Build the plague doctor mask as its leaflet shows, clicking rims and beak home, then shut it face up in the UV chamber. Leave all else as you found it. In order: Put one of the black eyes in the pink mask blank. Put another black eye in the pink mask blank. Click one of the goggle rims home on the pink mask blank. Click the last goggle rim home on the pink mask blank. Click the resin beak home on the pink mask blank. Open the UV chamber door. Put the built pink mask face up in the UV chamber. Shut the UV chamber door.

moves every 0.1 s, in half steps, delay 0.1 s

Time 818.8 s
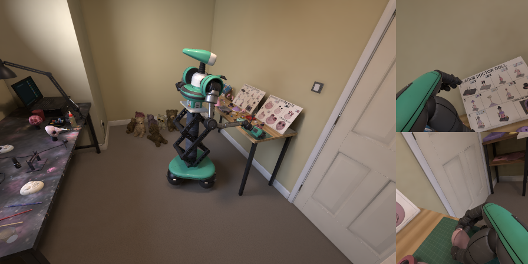C530 R665688584566557548559500419028t515524624i523565625m506569625r490540564l479539557e537659555 L582619752567574507434563458096t515512623i521394624m504394625r487393622l472396602e456633735

R491446531500492500500t501511498i500495499m500494498r500500497
R485446555500486500500r500500497l501501498
R480454572500482500500t501512498i499495499m500493498r500500497l500500498
R479464578500480500500t501514497i499494498l500500498e511496490
R480470575500480500500m499492498r500501497l500500498e513496491
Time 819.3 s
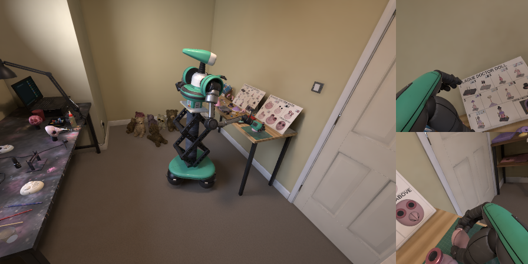C530 R661675597561557555567500425027t516524624i524564625m507568625r490540559l479540554e538657552 L582619752567574507434563458096t515512623i521394624m504394625r487393622l472396602e456633735

R482474563500484500500t501515496i499493498m499492497l500501498e513498496
R487480549501488502500
R491488531501492502500r499501499l500501499
Rl500501499
hold
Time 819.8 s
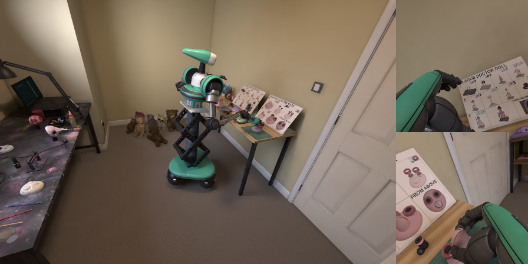C530 R657670610554558561574500433026t516525624i524564625m506568625r490541557l479541552e541657552 L582619752567574507434563458096t515512623i521394624m504394625r487393622l472396602e456633735

R499500498r500502499l500501499
hold
R500508500
R499526498
R499538498
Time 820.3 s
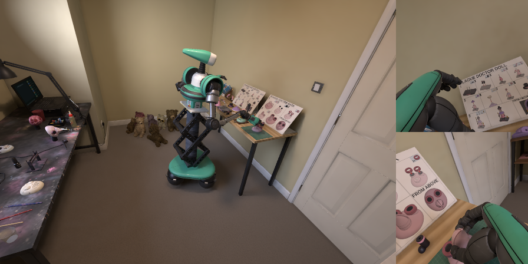C530 R657673610554558561575500433026t516525624i524564625m506568625r490543556l478542551e540657552 L582619752567574507434563458096t515512623i521394624m504394625r487393622l472396602e456633735

R499538498
R500530500
R500524500
R500516500
hold
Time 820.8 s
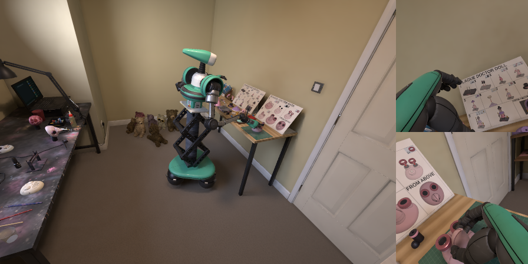C530 R657680610554558561575500433026t516525624i524564625m506568625r490543556l478542551e538659555 L582619752567574507434563458096t515512623i521394624m504394625r487393622l472396602e456633735

hold
hold
R499506498t501523494i498489497m500488496l500500501
R499512498t503533488i498484494m500483493
R497516499
R497522499t502534487i498483494m499482493e499498498
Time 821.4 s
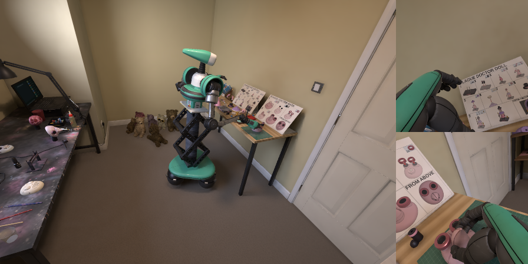C530 R657681610555557561575500433025t516525624i524564625m507568625r490543556l478542551e537659555 L582619752567574507434563458096t515512623i521394624m504394625r487393622l472396602e456633735

R500526500i497484494l501500500e499500498
R499530498499500503500e497502504
R499530498
hold
hold
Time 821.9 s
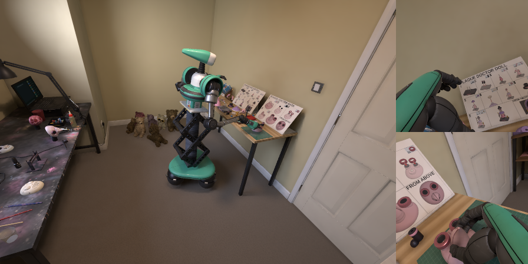C530 R657682610555556562575499434025t518526624i525564625m507568625r490543556l478542551e537659555 L582619752567574507434563458096t515512623i521394624m504394625r487393622l472396602e456633735

R499526498
R499518498
R499508498
R500504500
R499500498
R499500498
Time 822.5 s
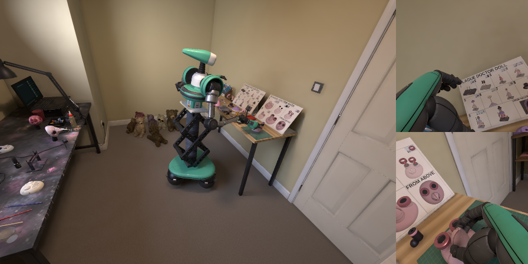C530 R657681610555557561575499434025t517526624i524564625m507568625r490543556l478542551e538659555 L582620752567574507434563458096t515512623i521394624m504394625r487393622l472396602e456633735

hold
Rt503534487m499483493
hold
L501500497t500498501i500502501m500503500r500503500l500502501
R499492498 L508504480495498498500t500492501i500508501m500508500r500508500l500506503
R499482498 L516508461487494496500t500489501i500511501m500512500r500512500l500508504
R502470499 L529514443480492492500t500488500i500513500m500512500r500512500
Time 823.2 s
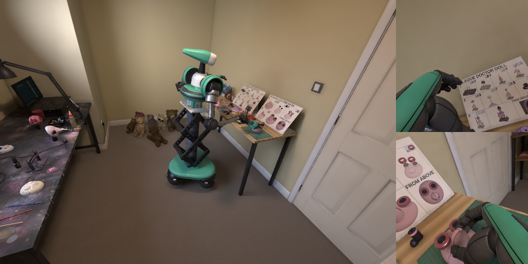C530 R657680610554558561575500434025t516526624i524564625m506568625r490543556l478542551e538658554 L583620750567574506435562456093t515507624i521400626m504399625r488399622l472399604e458636734

R503460501 L542518432476490492500t500488500i500511500m500512500r500512500l500504502
R501450502e514492484 L552522425473488491500t500487500i500512500m500512500r500512500l501507503
R500446500t504534487i497484495 L556522420472486489500t500486500i500512500m500512500r500512500l501512503
R501442497498498501500 L555522410471488488500t500494500i500506500m500508500r500507500
R501440493496498502500 L549522402471488488500t500491500i500503500m500502500r500505500l500510500
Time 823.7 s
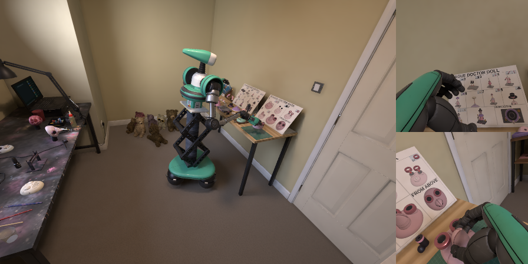C530 R657669610554558561575500433025t516526624i524564625m506568625r490543556l478542551e541657551 L595625731573568497446555436054t515488624i521419625m504418625r488418622l473413609e477653722

R498440487494498505500 L537522396470488490500t500501500i500502500m500502500r500502500l499500500
R497442481491498509500e532480470 L528522394470488490500t500497500i500504500m500504500r500504500l499504500
R497448477489498510500e535474467 L514522394472488489500t500494499i500505499m500503499l500503500e520532396
R495456471486498512500 L506524396472488489500t501479496i500511498m500506498e506516428
R495464471484496513500 L511522402472488489500t500499500i500501500m500501500e514506466
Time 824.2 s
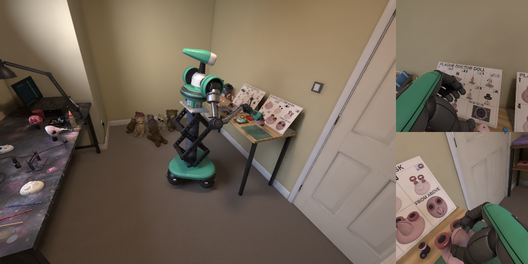C530 R656654604549567556576500434025t517526624i523564626m506568625r490543556l478542551e549651544 L603630701581557489461539417038t515478623i521426625m504423624r488423622l473421609e486664697

R495466471484496513500 L525522407470486490500i500498501e532502488
R495470473487496513500 L534522407470486490500e549500495
R496472475487498513500 L536522406472488489500e558498495
R497478477487498511500 L535522404472488489500e563496495
R497480481490498507500 L534520407470488488500e568492488
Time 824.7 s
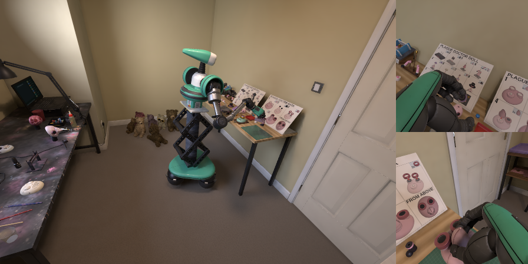C530 R654648597540578548577500436025t517526624i523564626m506568625r490543556l478542551e556645538 L610635678588546486474522406043t515482624i521424626m504424625r488423622l473421609e499664694

R497484486492498506500 L534520411472488489500e556494465
R497488490494498505500 L530520418473490491500e541496444
L524516432479492493500e534494456
L516510452486496494500e531492482
L509504478492498497500e521494498
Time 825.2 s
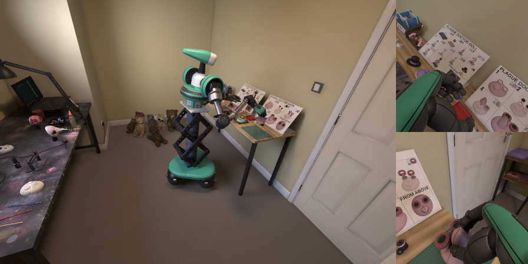C530 R654645594536582545578500437025t517526624i523564626m506568625r490543556l478542551e558643537 L618639657593535486484502401043t515482624i521424626m504424625r488423622l473421609e511662685

hold
L500500500
hold
B500500499
B496499492
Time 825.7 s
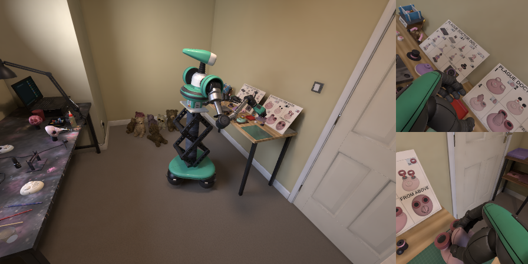C530 R654645594536582545578500437025t517526624i523564626m506568625r490543556l478542551e558643537 L619639655593534485485500401043t515482624i521424626m504424625r488423622l473421609e512661685

B490497478
B483495461
L493496495 B478493447
B473492437
B470492430
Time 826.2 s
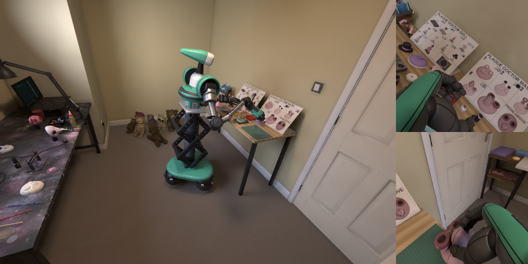C530 R640646566542582539568500426025t517526624i523564626m506568625r490543556l478542551e537643524 L614639632590534472470500405043t515482624i521424626m504424625r488423622l473421609e512661677

B469492427
B470492430
B473493437
B477494447
B483495460
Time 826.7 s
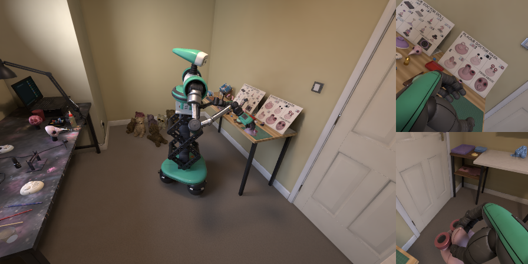C530 R609645528550582528549500413025t517526624i523564626m506568625r490543556l478542551e499643511 L599639597581534452449500414043t515482624i521424626m504424625r488423622l473421609e511661665

B490496477
B497498489
B499496488
B499492478
B497487465
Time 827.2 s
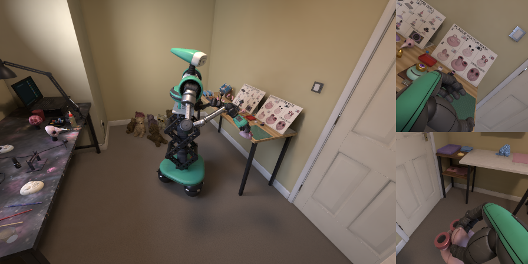C530 R599645515552582523541500409025t517526624i523564626m506568625r490543556l478542551e488643507 L595640586576534445441499419043t515482624i521424626m504424625r488423622l473421609e512661661

L495496494502500499500 B495483453
B494479443
B493476434
B493474427
B492472422
